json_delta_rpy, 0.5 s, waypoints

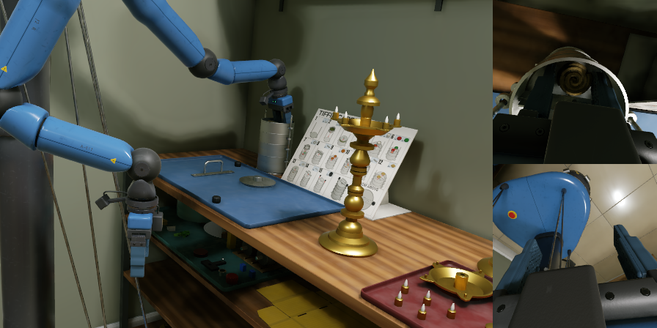R 190 -216 815, 0 0 -100, 0 -100 0, 94. L 643 569 1016, 26 14 -95, 49 -87 1, 47. Base. Camera 281 -1242 1308, 12 96 -24, 99 -11 8

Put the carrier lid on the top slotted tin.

{"right": {"position": {"x": 0.0, "y": -0.2, "z": 0.0}}, "left": {"position": {"x": -1.8, "y": -2.4, "z": 48.3}}, "base": {"forward": 0.1, "left": 0.0, "turn_left": 0.0}}
